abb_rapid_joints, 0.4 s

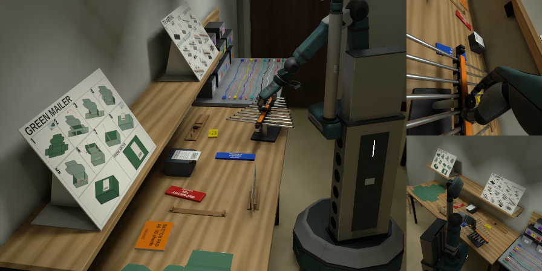R joints -84 -2 138 4 -28, 106 421 154, 29 9 -95, -28 96 0, 20, tips 15 22 125, 16 71 126, 6 43 74. Torso joints 518. Base. Camera -1791 971 1025, 88 -12 -45, -16 -98 -7
MoveAbsJ [-84.1,-2.4,137.7,4.1,-27.9], vmax, fine, tool0;
g_MoveTo 19.9;
Set_thumb [15.2,22.4,124.6];
Set_index [15.7,71.4,126.0];
Set_middle [5.8,43.2,74.2];
Set_torso [518.0];
Set_base [0.0,0.0,0.0];

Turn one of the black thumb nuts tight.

g_MoveTo 10.1;
Set_thumb [15.2,28.4,124.6];
Set_index [15.1,63.3,126.0];
Set_middle [5.7,43.3,74.4];
Set_base [-0.1,0.0,0.0];
